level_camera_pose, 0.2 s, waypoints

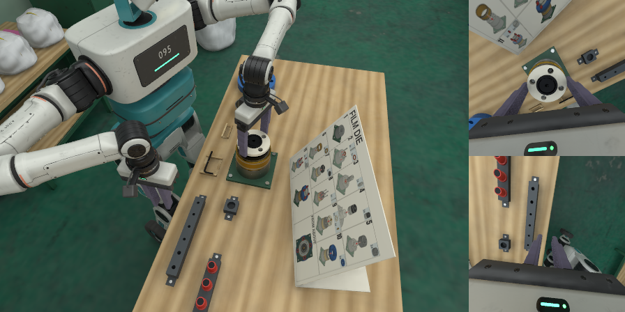R -213 697 387, 1 100 0, -97 1 25, 26. L 43 683 587, 0 100 1, -61 0 -79, 100. Base. Camera 824, -2 79 61, 100 3 0
R447674347501600500403501525026 L511671397500600501439500421100 B500500500

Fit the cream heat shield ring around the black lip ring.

L510671397500600501439501421096
